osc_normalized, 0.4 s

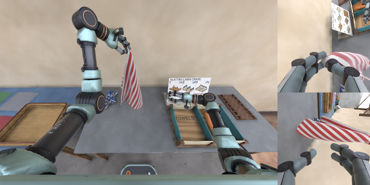R 566 -227 321, 34 90 -28, -6 32 95, 30, tips 0 -24 146, 12 23 147, -12 23 146. L 682 66 621, 50 -58 -64, -79 0 -62, 0, tips 0 5 145, 12 -2 147, -12 -1 147. Base. Head 0 48. Camera 131 -1 852, 67 0 -74, 0 -100 0

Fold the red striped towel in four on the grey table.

[-0.006, 0.012, -0.017, 0.142, 0.264, -0.118, 0.52, 0.000, 0.000, 0.000, 0.000, 0.000, 0.000, 0.000, 0.000, 0.000, 0.000, 0.000, 0.000, 0.000, 0.000, 0.000, 0.99, 0.000, 0.000, 0.000, 0.000, 0.000, 0.000, 0.000, 0.000, 0.000, 0.000, 0.000, 0.000, 0.000, 0.000]
